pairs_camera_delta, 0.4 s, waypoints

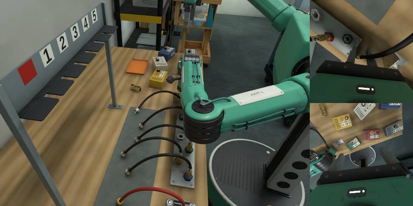R 161 -385 984, -3 76 65, 35 -60 72, 110. L 132 25 950, -8 92 39, -27 -40 88, 30. Camera 1450, 4 -76 -64

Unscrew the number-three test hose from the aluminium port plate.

R: position x=+0 y=+0 z=+0 rotation rx=+0.0 ry=-0.1 rz=+0.0 | L: position x=+2 y=-60 z=-17 rotation rx=+0.9 ry=+0.6 rz=+0.5 grip=+30
